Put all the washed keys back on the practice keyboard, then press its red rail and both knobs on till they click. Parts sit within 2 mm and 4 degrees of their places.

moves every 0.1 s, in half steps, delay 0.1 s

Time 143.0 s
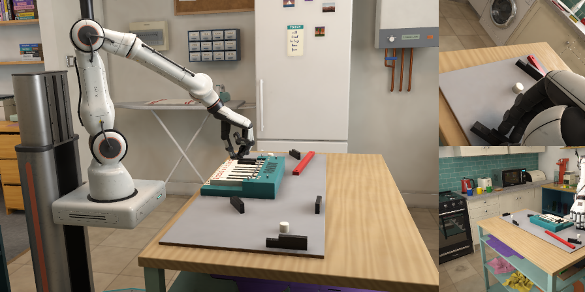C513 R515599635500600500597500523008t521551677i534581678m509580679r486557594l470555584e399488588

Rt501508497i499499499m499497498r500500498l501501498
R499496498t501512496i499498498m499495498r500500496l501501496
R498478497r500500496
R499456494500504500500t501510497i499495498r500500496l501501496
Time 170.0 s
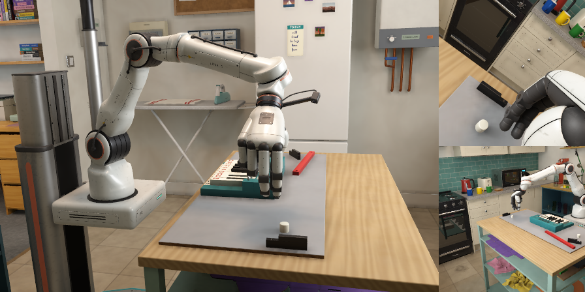C513 R533584483499600502475501403024t522543677i534589678m509589678r486557594l470555584e451505564

R520506393
R519514402
R517524420496498497500
R509530451
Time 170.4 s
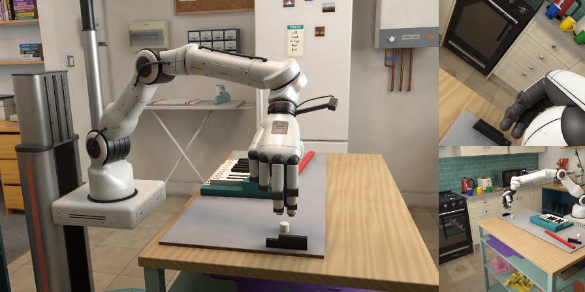C513 R538586461499600502476501403024t522544677i534589678m509589678r486557594l470555584e459517552

R505532476
R502520495
hold
hold
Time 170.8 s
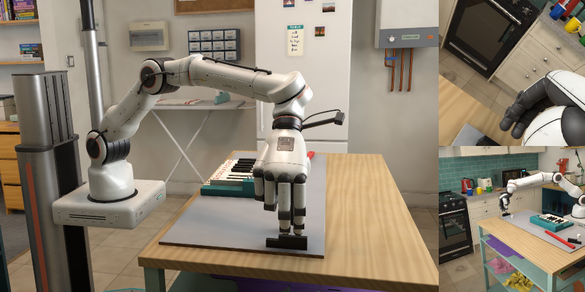C513 R539592455499600501476501403024t522544677i534589678m509589678r486557594l470555584e460519550

hold
hold
hold
R499498503
R500496504
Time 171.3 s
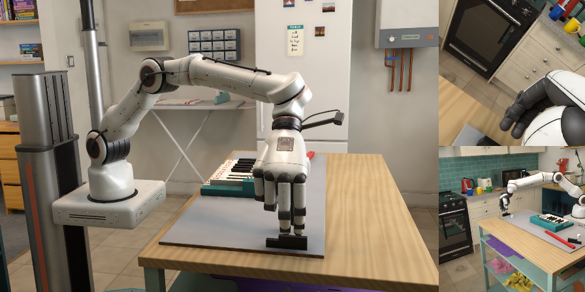C513 R539592456500600500476500403024t522544677i534589678m509589678r486557594l470555584e460519551

hold
hold
hold
R497514502
